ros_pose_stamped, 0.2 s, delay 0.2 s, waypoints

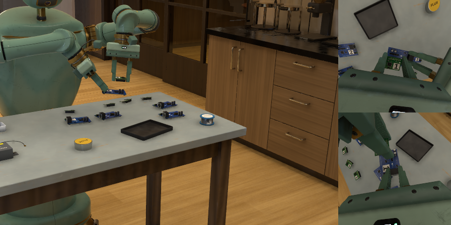R 599 37 133, 27 57 -78, 92 -39 2, 20. L 620 94 163, 14 -17 -98, -40 -91 10, 39. Camera 2088 -771 594, -77 56 -31, 58 81 3
right_pose: {position: {x: 0.5994, y: 0.0370, z: 0.1333}, orientation: {x: -0.784, y: -0.522, z: -0.286, w: 0.175}}
right_gripper: {position: 0.0197}
left_pose: {position: {x: 0.6195, y: 0.0936, z: 0.1630}, orientation: {x: 0.973, y: -0.202, z: 0.086, w: 0.068}}
left_gripper: {position: 0.0387}

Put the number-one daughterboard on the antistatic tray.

right_pose: {position: {x: 0.6004, y: 0.0376, z: 0.1331}, orientation: {x: -0.784, y: -0.522, z: -0.286, w: 0.175}}
right_gripper: {position: 0.0091}
left_pose: {position: {x: 0.6526, y: 0.1068, z: 0.1646}, orientation: {x: 0.973, y: -0.202, z: 0.086, w: 0.068}}
left_gripper: {position: 0.0271}
